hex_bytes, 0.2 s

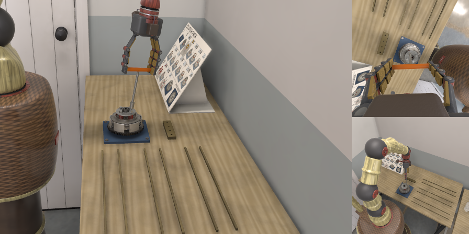R -98 479 1333, -15 98 -10, -80 -18 -57, 93. Base. Camera 1544, 3 44 90, 100 -6 0

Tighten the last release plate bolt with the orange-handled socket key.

8008008008008008005D6800800800
